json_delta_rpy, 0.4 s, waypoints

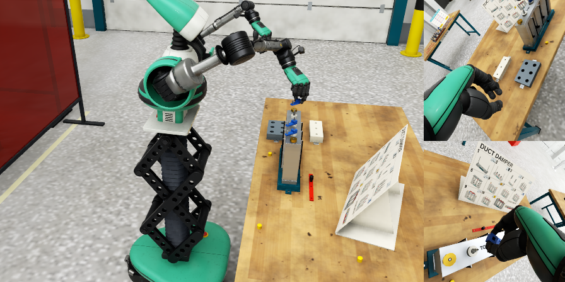R 502 -4 294, -1 -1 -100, 74 -68 0, 5, tips 15 34 124, 15 63 125, 7 45 63, -10 42 56, -22 41 51. L 314 430 356, -1 -1 -100, -82 57 0, 8, tips 15 -36 124, 24 -58 125, 6 -58 126, -10 -40 66, -22 -39 59. Base. Camera 414 -1683 1012, -14 86 -49, 99 16 0

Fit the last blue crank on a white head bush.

{"right": {"position": {"x": 0.1, "y": -0.8, "z": 0.0}, "rotation": {"roll": 0.1, "pitch": 0.0, "yaw": 0.0}, "grip": 0.00, "thumb": {"thumb_x": 0.9, "thumb_y": 7.9, "thumb_z": -1.9}, "index": {"index_x": 1.2, "index_y": -8.3, "index_z": -2.4}, "middle": {"middle_x": -0.1, "middle_y": -0.5, "middle_z": 0.3}, "ring": {"ring_x": -0.1, "ring_y": 0.2, "ring_z": -0.2}, "little": {"little_x": 0.4, "little_y": -0.2, "little_z": 0.6}}, "left": {"position": {"x": 0.1, "y": -0.7, "z": 0.3}, "rotation": {"roll": 0.1, "pitch": 0.0, "yaw": 0.0}, "thumb": {"thumb_x": 0.4, "thumb_y": -0.5, "thumb_z": -0.1}, "index": {"index_x": 0.0, "index_y": -0.2, "index_z": 0.1}, "middle": {"middle_x": 0.4, "middle_y": -0.7, "middle_z": -0.1}, "ring": {"ring_x": 0.0, "ring_y": 0.1, "ring_z": 0.2}, "little": {"little_x": 0.3, "little_y": 0.1, "little_z": 0.4}}, "base": {"forward": -8.0, "left": 23.2, "turn_left": 0.0}}
